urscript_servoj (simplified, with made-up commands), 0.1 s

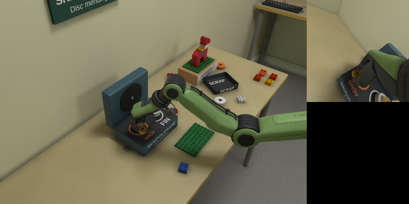R joints 63 -8 62 -88 -6, 732 -68 112, 1 0 -100, 98 20 1, 13, tips 15 27 124, 15 65 125, 7 44 64, -10 41 57. Torso joints 535. Base. Camera 460 592 848, 25 -72 -65, -94 -33 0
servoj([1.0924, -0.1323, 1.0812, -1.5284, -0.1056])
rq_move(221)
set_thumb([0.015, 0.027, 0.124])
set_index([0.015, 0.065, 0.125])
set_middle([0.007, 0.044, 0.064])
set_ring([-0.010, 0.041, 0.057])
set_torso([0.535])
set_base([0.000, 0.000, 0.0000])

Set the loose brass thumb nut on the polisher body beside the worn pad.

servoj([1.0419, -0.1382, 1.0914, -1.4911, -0.1127])
rq_move(255)
set_thumb([0.016, 0.041, 0.120])
set_index([0.017, 0.051, 0.121])
set_middle([0.007, 0.045, 0.063])
set_ring([-0.010, 0.042, 0.056])
